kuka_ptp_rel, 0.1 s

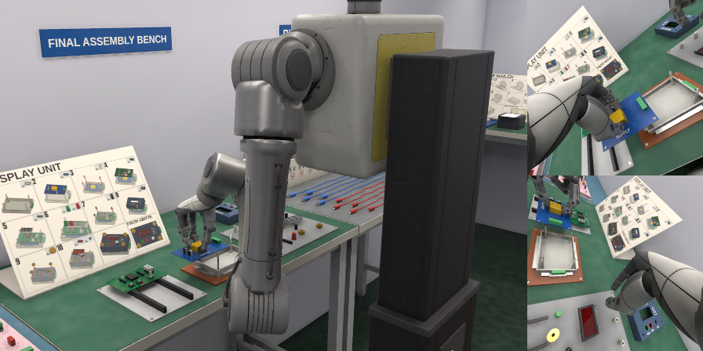R joints 35 58 -69 125 33 -47 32, 506 -152 910, 0 0 -100, 64 76 0, 7, tips 16 34 134, 17 67 135, 7 47 80, -11 43 71. L joints -7 13 -44 130 -21 -88 39, 408 113 898, 1 0 -100, -100 1 -1, 21, tips 16 -32 134, 26 -69 135, 6 -69 135, -12 -47 60. Torso joints 845. Base. Camera -497 898 1418, 64 -72 -28, -75 -66 0

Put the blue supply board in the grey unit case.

R: PTP_REL {A1 -0.03, A2 0.06, A3 0.02, A4 0.05, A5 -0.01, A6 0.02, A7 0.00}
R: GRIP(7.6)
L: PTP_REL {A1 3.17, A2 -0.30, A3 -3.58, A4 -1.92, A5 -0.35, A6 -1.96, A7 4.02}
L: GRIP(6.0)
